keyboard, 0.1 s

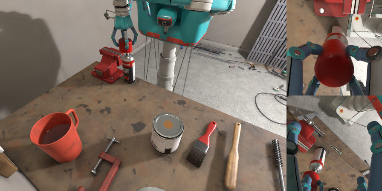R -32 239 861, 0 100 0, 84 0 -54, 126, tips 0 -73 123, 72 0 123, 0 72 123, -72 0 123. L -85 322 673, 0 100 0, -26 0 97, 55, tips 0 33 122, 34 0 123, 0 -35 123, -35 0 123. Camera 1448, 0 70 71, 100 0 0

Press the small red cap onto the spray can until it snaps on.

L> d1 f8 w1 x15
